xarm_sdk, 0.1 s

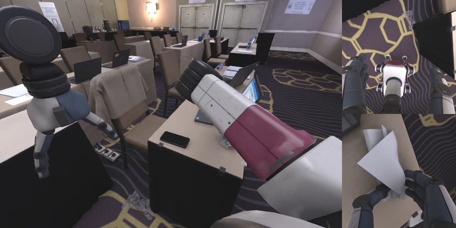R 440 -601 25, -37 -2 -93, -93 -4 38, 23, tips 0 -22 144, 23 19 146, 0 19 147, -23 19 147. L 531 -22 270, 0 0 -100, 0 -100 0, 126, tips 0 76 145, 23 -74 147, 0 -74 147, -23 -74 147. Camera 217 -53 521, 67 -50 -55, -60 -80 0
right.set_servo_cartesian([440.5, -601.3, 25.5, 158.0, 0.0, -87.6])
right.set_gripper_position(153)
right.move_thumb(0.0, -21.6, 144.0)
right.move_index(23.0, 18.7, 146.3)
right.move_middle(0.0, 18.9, 146.7)
right.move_ring(-23.0, 19.2, 146.6)
left.set_servo_cartesian([530.6, -21.5, 269.6, 180.0, -0.1, 0.1])
left.set_gripper_position(850)
left.move_thumb(0.0, 75.7, 144.9)
left.move_index(23.0, -74.1, 146.5)
left.move_middle(0.0, -74.1, 146.5)
left.move_ring(-23.0, -74.1, 146.5)

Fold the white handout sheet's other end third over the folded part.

right.set_servo_cartesian([443.4, -601.2, 26.3, 151.6, -0.1, -87.5])
right.set_gripper_position(159)
right.move_thumb(0.0, -22.7, 144.7)
right.move_index(23.0, 19.0, 145.6)
right.move_middle(0.0, 18.2, 146.2)
right.move_ring(-23.0, 18.8, 146.2)
left.set_servo_cartesian([530.8, -21.8, 269.4, 180.0, 0.0, 0.1])
